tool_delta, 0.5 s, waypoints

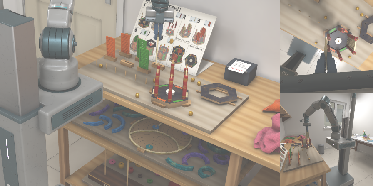R 110 738 1764, 0 100 1, 100 0 -2, 4. Base. Camera 1027, 2 50 87, 100 -5 0

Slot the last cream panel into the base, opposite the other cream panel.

R478510519500500509496 B500500500
